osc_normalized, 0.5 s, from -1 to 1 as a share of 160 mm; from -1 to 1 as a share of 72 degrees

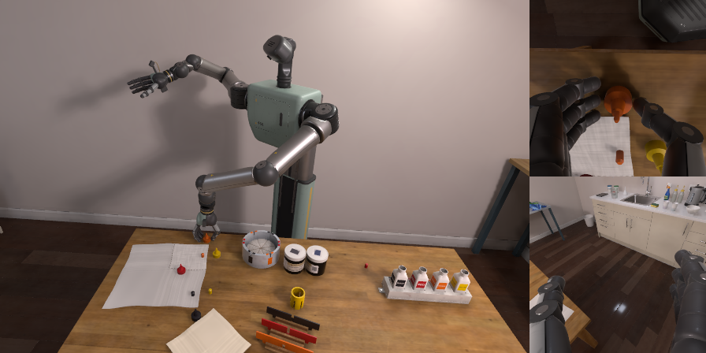R 437 -559 608, 92 -22 -34, -22 -97 3, 126, tips 0 -75 145, 23 74 147, 0 74 147, -23 74 147. L 465 -86 22, 3 -4 -100, -55 83 -5, 38, tips 0 28 144, 23 -28 146, 0 -28 146, -23 -28 146. Base. Camera 1212 829 1007, -69 -54 -49, -64 77 5

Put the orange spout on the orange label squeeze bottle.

[0.000, 0.000, 0.000, 0.000, 0.000, 0.000, -1.00, 0.000, 0.000, 0.000, 0.000, 0.000, 0.000, 0.000, 0.000, 0.000, 0.000, 0.000, 0.000, 0.002, 0.005, -0.008, 0.000, 0.000, 0.000, 0.46, 0.000, -0.030, 0.004, 0.000, 0.028, 0.000, 0.000, 0.025, -0.001, 0.000, 0.034, -0.001, 0.000, 0.000, 0.000]
